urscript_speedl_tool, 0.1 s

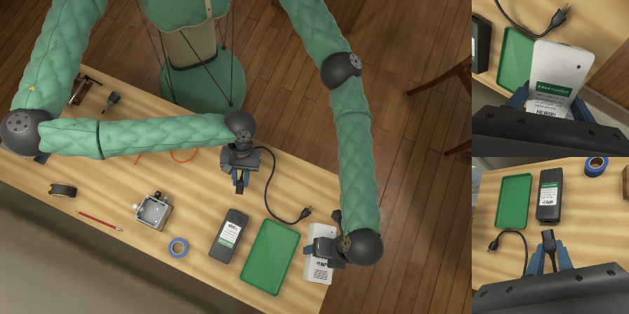R 17 936 187, 2 85 -53, -98 11 14, 23. L 242 934 -21, -22 97 -10, 96 20 -18, 70. Camera 1041, 0 96 27, 100 0 0

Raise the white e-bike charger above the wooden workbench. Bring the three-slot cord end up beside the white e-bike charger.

speedl(in_tool([0.047, -0.017, -0.041, 0.44, 0.05, -0.59]), a=5) # right
rq_move(255) # right
speedl(in_tool([0.038, -0.046, -0.080, 0.22, -0.07, -0.42]), a=5) # left
rq_move(116) # left
